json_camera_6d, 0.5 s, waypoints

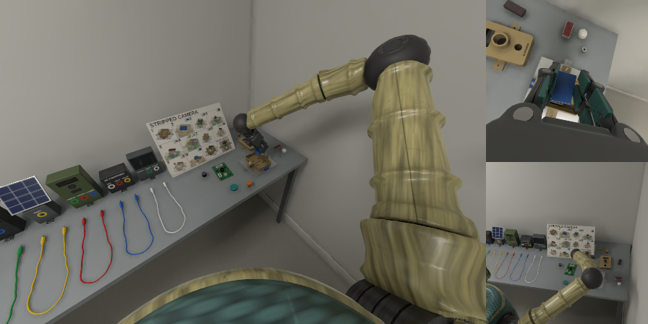R 100 -85 890, 44 35 83, 66 50 -56, 35. Base. Head -14 42. Camera 653, 0 -74 -67
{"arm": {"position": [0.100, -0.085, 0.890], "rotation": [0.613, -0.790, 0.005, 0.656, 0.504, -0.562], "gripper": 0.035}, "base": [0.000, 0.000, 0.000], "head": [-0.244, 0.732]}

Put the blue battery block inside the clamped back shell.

{"arm": {"position": [0.090, -0.063, 0.906], "rotation": [0.647, -0.762, -0.027, 0.603, 0.532, -0.595], "gripper": 0.023}, "base": [0.000, 0.000, 0.000], "head": [-0.243, 0.732]}
